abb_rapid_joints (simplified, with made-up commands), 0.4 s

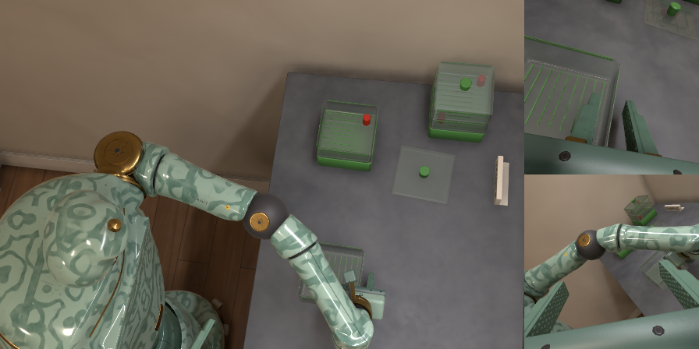R joints 52 33 -5 138 -113 92 -2, 383 -93 338, 23 94 -25, 86 -32 -40, 110. L joints 99 -8 -127 46 -141 129 96, 585 158 43, 0 76 -64, 100 1 2, 29. Torso joints 290. Base. Camera 601 -384 1801, -14 39 -91, 98 18 -8
T_ROB_R: MoveAbsJ [51.6,32.5,-4.8,137.5,-112.7,92.4,-2.4], v10, fine, tool0;
T_ROB_R: g_MoveTo 110.0;
T_ROB_L: MoveAbsJ [99.2,-8.0,-127.4,45.5,-140.7,128.9,95.7], v10, fine, tool0;
T_ROB_L: g_MoveTo 28.7;
Set_torso [289.9];
Set_base [0.0,0.0,0.0];

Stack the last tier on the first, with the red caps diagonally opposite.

T_ROB_L: MoveAbsJ [98.6,-8.1,-127.4,45.1,-140.8,128.5,95.9], v20, fine, tool0;
T_ROB_L: g_MoveTo 0.0;
Set_base [-0.1,0.0,0.0];
